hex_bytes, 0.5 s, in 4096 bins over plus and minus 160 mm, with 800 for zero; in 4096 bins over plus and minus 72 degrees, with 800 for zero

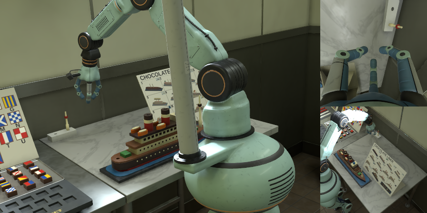R -329 421 1527, -19 96 18, -20 -22 95, 32, tips 0 -24 147, 21 12 146, -21 12 146. Base. Camera 1430, -2 30 95, 100 6 0

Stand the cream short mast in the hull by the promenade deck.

C06AE1AF37D485684CC53800800800800800800800800800800800800
